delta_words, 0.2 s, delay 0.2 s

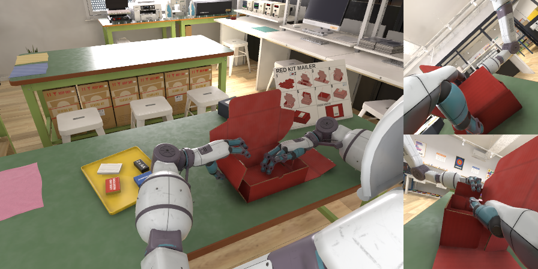R 297 686 820, -40 84 -37, -90 -44 -5, 0, tips 71 128 91, 30 112 155, 6 123 157. L 105 590 755, 58 72 38, -70 68 -23, 95, tips 21 1 153, 30 -115 155, 5 -115 154. Base. Camera 685, 0 53 85, 100 1 0

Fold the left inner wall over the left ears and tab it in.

R down 6 near 2 tipnear 1t501500500i500500500m500498500 L right 27 up 15 away 12 tipaway 0 close 1t500499500i500500500m500500500 B500500500
